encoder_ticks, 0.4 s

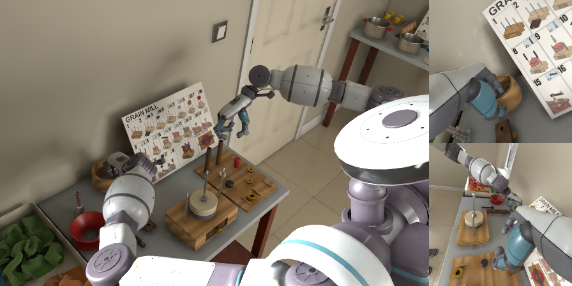R joints 93 63 -77 92 117 -66 -36, 678 -300 1002, -27 14 -95, 48 88 0, 22, tips 24 28 134, 25 87 136, 9 54 93. L joints 82 25 -78 76 18 -55 69, 920 47 833, 24 0 -97, -97 0 -24, 35, tips 22 -30 153, 30 -86 155, 6 -86 155. Torso joints 496. Base. Camera -22 675 1992, 47 -59 -65, -72 -69 11
3103,2762,1176,3092,3381,1296,1638,22,24,28,134,25,87,136,9,54,93,2981,2332,1156,2914,2254,1425,2827,35,22,-30,153,30,-86,155,6,-86,155,496,0,0,2048

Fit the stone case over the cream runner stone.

3103,2762,1176,3092,3381,1296,1638,22,24,28,134,25,87,136,9,54,93,2980,2332,1156,2915,2253,1425,2828,25,22,-35,153,30,-81,155,6,-81,155,496,0,0,2048
